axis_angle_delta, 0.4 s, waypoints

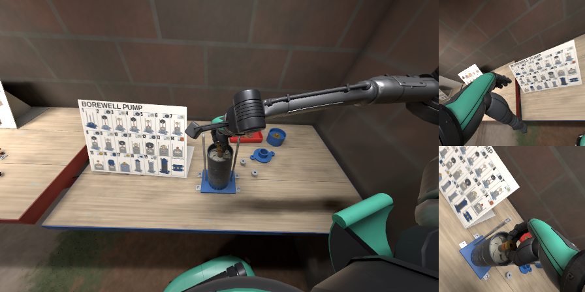R 428 -157 967, 2 -6 -100, 100 1 2, 17, tips 14 31 124, 23 63 125, 6 63 125, -11 43 56, -22 42 51. L 425 246 1211, 0 0 -100, -100 0 0, 96, tips 15 12 123, 21 -106 124, 4 -106 125, -13 -107 122, -28 -104 102. Base. Head -20 40. Camera 128 -30 1306, 64 -26 -72, -34 -94 4

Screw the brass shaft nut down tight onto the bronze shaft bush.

right position: 0.3 -0.1 0.0; rotation: -0.03 0.00 -1.00 52.6; gripper: 0.2; thumb: 0.5 2.8 -1.1; index: -0.1 -1.2 -0.4; middle: -0.1 -1.2 -0.5; ring: 0.0 0.0 0.0; little: 0.1 0.0 0.0
left position: 0.1 0.1 -0.1; rotation: -0.75 0.66 0.02 0.1
base: 0.0 0.0 0.0
